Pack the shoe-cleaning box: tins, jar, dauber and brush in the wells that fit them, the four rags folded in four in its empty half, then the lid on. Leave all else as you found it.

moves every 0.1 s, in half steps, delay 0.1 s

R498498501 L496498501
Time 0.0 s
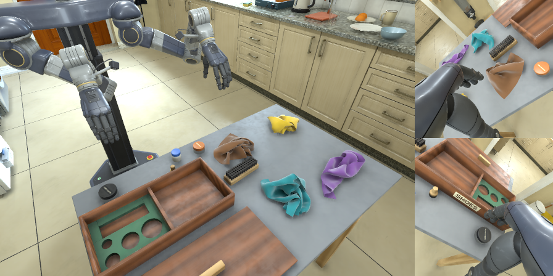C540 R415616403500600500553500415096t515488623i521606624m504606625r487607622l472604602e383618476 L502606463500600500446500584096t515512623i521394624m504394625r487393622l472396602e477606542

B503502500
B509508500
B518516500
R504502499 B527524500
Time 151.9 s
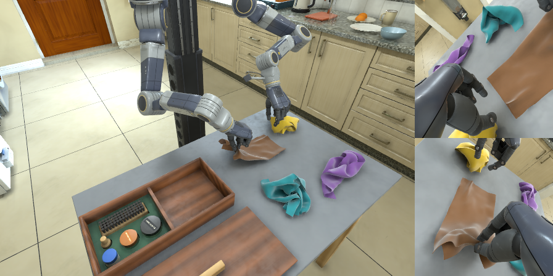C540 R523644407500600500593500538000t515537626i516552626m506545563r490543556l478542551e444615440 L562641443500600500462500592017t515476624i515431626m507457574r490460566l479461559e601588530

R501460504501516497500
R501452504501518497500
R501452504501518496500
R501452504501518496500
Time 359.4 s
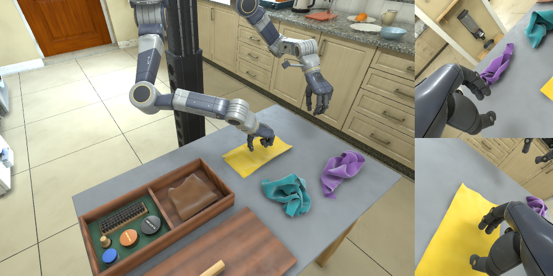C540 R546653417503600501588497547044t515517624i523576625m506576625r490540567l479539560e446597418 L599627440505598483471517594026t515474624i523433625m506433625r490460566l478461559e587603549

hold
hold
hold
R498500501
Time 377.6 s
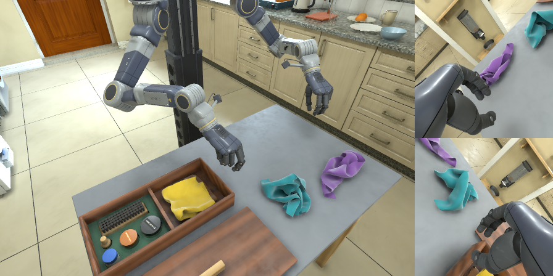C540 R516633376504599488580490441030t515524624i524569625m506569625r490540566l479539560e423603429 L599627440505598483471517594026t515474624i523433625m506433625r490460566l478461559e587603549

R545510514501532496500e547514497
R542516513501534496500
R542518513501534497500
R542516513501534497500
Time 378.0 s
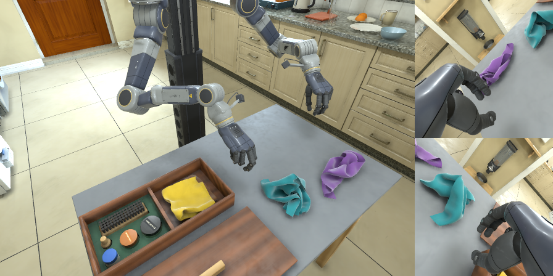C540 R526636379503599488562489422030t515524624i524569625m506569625r490540566l479539560e435606429 L599627440505598483471517594026t515474624i523433625m506433625r490460566l478461559e587603549

R542516511501534497500
R540516512501534497500
R540516512501532497500
R542516511501532497500
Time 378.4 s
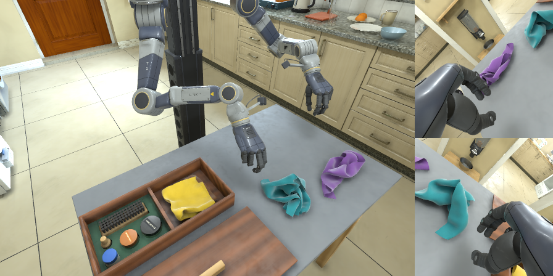C540 R534639381502599489542489410030t515524624i524569625m506569625r490540566l479539560e444607428 L599627440505598483471517594026t515474624i523433625m506433625r490460566l478461559e587603549

R542516511501534497500
R542518511501534496500
R537516511499530496500e561484494
R522508508499518498500
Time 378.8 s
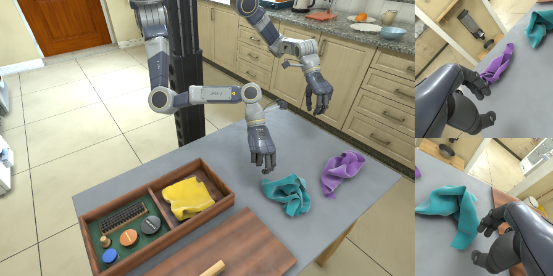C540 R545644383501599489515489402030t515524624i524569625m506569625r490540566l479539560e462605427 L600627440505598483471517594026t515474624i523433625m506433625r490460566l478461559e587603549

R505500503
hold
R496498501500500500500
hold
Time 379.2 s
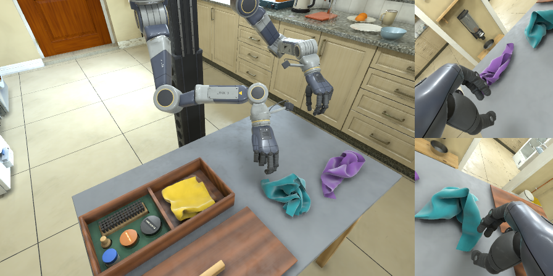C540 R546644384501599489513489401030t515524624i524569625m506569625r490540566l479539560e463604427 L599627440505598483471517594026t515474624i523433625m506433625r490460566l478461559e587603549

R499500498
R501510489502500499500
R502520482504498501500
R502526480506498500500
